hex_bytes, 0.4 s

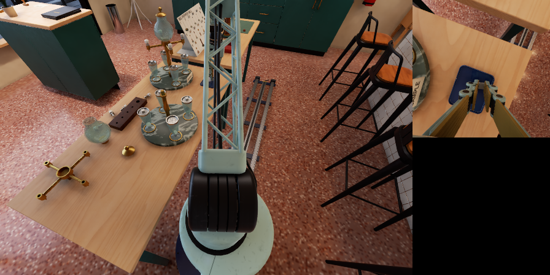R 55 692 1117, 0 100 0, 99 0 -16, 16. Base. Camera 727, 0 78 62, 100 0 0

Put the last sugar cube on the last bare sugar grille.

7EF7F5785800800800F28800800800
